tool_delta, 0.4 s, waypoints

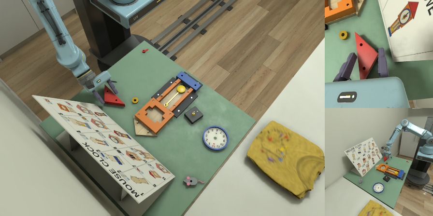R -220 819 457, 52 65 -56, -73 -1 -69, 55. Base. Camera 1610, 1 89 46, 100 -1 0

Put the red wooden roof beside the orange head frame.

R500496500500500500485 B500499500
